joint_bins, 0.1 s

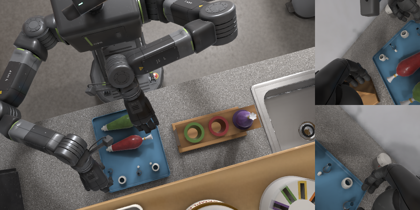R joints 106 34 -79 90 -110 80 -134, 603 -121 1006, 0 0 -100, 99 17 0, 33, tips 15 23 124, 24 69 126, 6 72 125, -10 40 66, -21 39 60. L joints 141 24 -98 108 93 -92 78, 445 63 1090, -1 19 -98, -100 -2 0, 53, tips 15 -16 124, 21 -83 125, 4 -85 125, -12 -86 122, -27 -88 109. Torso joints 199. Base. Camera 563 91 1913, -17 4 -99, 26 97 -1

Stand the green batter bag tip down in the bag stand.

126 128 127 130 126 126 130 76 128 130 128 128 126 128 128 128 128 128 128 128 128 128 128 123 117 125 129 123 129 139 168 128 128 128 128 128 128 128 128 128 128 128 128 128 128 128 128 128 128 128
